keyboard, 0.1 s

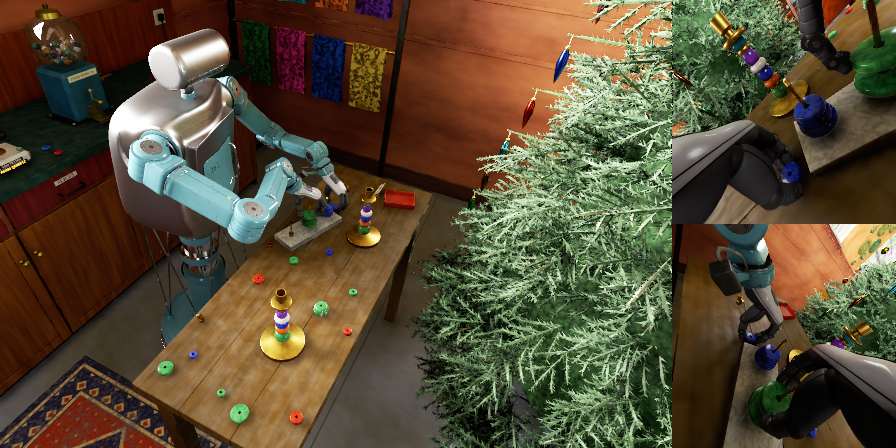R -38 929 1165, 0 100 0, 97 0 23, 44, tips 16 16 125, 24 75 125, 6 76 124. L 56 995 1296, 0 100 0, -85 0 53, 25, tips 15 -26 124, 24 -67 125, 6 -66 125. Base. Camera 1010, 4 64 77, 100 -6 0

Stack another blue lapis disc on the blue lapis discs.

R> f4 x15 L> x15
